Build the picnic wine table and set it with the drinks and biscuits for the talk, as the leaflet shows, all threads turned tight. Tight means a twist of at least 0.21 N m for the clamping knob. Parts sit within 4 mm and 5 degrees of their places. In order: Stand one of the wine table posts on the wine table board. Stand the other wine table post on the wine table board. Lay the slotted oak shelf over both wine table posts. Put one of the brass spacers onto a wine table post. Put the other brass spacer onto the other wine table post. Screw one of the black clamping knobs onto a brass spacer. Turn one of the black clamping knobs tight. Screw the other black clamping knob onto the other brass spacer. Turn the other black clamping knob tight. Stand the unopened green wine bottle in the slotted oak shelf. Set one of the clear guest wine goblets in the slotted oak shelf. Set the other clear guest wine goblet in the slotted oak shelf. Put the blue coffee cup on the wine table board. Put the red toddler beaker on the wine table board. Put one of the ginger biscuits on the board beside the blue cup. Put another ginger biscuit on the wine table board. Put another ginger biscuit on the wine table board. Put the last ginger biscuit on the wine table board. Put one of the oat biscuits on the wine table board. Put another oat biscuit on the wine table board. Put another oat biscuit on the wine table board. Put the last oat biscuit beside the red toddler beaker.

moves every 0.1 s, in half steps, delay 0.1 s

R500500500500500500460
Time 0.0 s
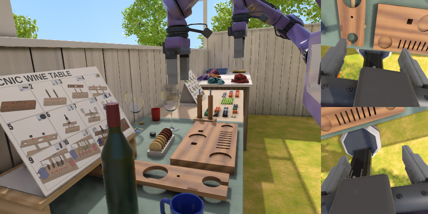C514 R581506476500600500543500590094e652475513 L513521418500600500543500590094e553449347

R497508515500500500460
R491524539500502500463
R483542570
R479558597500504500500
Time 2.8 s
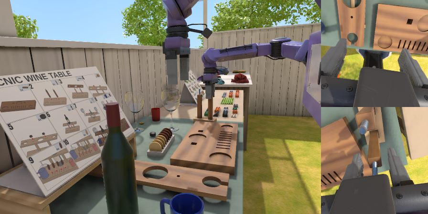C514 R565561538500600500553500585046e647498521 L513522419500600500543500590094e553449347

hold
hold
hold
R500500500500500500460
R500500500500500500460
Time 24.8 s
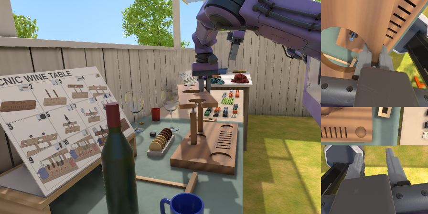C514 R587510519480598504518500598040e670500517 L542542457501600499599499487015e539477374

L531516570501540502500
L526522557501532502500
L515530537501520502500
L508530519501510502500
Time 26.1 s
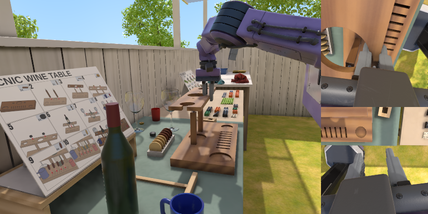C514 R587510519480598504518500598040e670500517 L547549468501600499594499465015e544485385

L500510496504502503500
L499512498
L499512498
L501512497
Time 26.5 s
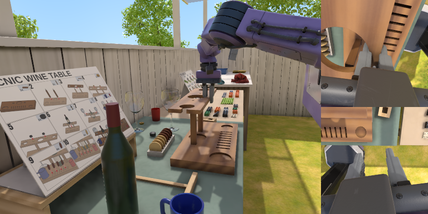C514 R587510519480598504518500598040e670500517 L547552468500600501593501464015e543485384

L502512499e495512503
L502512499
L500512500
L499512498
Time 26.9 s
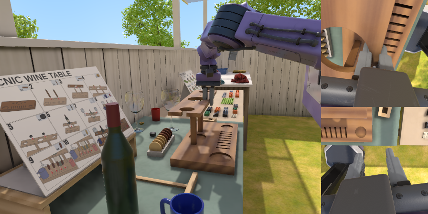C514 R587510519480598504518500598040e670500517 L547554468500600501593501464015e542487384

L499512498
L500512500
L500512500
L500512500
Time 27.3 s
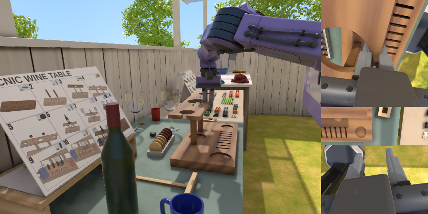C514 R587510519480598504518500598040e670500517 L547557468500600501593501464015e542488384

L500512500
L502510499
L502506499
hold
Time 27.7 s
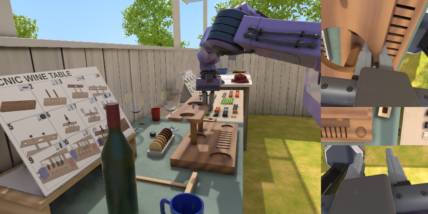C514 R587510519480598504518500598040e670500517 L547559468500600501593500464015e542489385

L499500498
hold
hold
L500500500500500500523
hold
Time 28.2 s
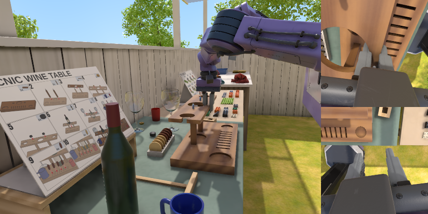C514 R587510519480598504518500598040e670500517 L547559468499600501593501464015e542489385

hold
hold
L500490500
L500470500
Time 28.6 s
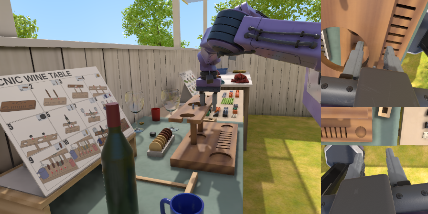C514 R587510519480598504518500598040e670500517 L547559468499600500593501464038e542489385

L496448497
L494432492
L483422482e493468474
L468416465502502499500
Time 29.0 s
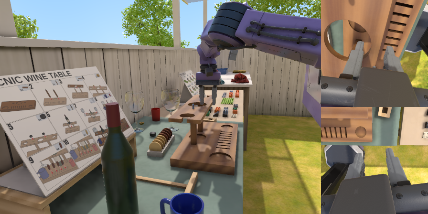C514 R587510519480598504518500598040e670500517 L547551467499600501593501464038e543486384

L448414453
L435416446499500498500
L434424449
L445440457
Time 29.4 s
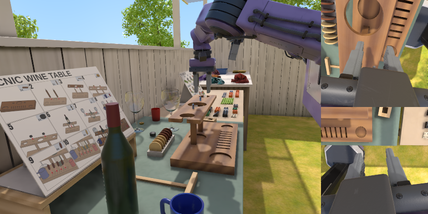C514 R587510519480598504518500598040e670500517 L537535459500600501593501464038e539478374

L462458471498498501500
L478476485
L492490493
hold
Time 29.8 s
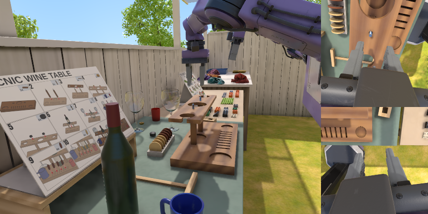C514 R587510519480598504518500598040e670500517 L532530455500600500593501464038e538475371

hold
hold
B505500493
B515500481
R499502503 L499502503 B528499464
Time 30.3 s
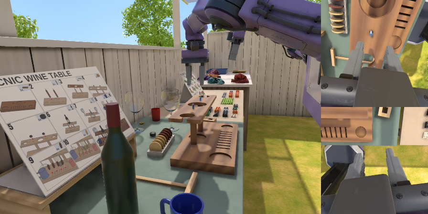C514 R588509520480598504519500598040e670500518 L532529456499600501593501463038e536475374

B539498450
B548497439
R500502504 L499502507500502500500 B554497433
R503500501 B558496428
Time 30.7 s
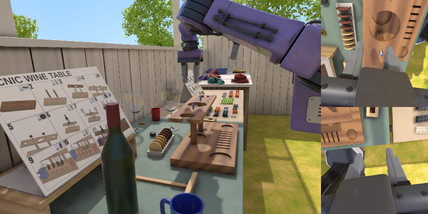C514 R593510532480598507531500595040e674500519 L529530476499600501588501452038e524475392

B560496425
B559496426
B554497432
B547497440
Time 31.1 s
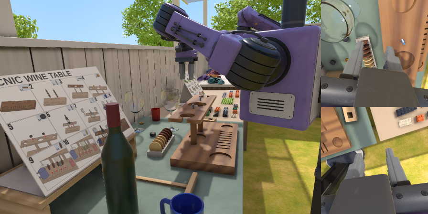C514 R604510551482598511551500586040e681501521 L530530510500600501575501434038e507475429

B539498451
B528499465
R500496496 L499498494 B516499481
B505499495
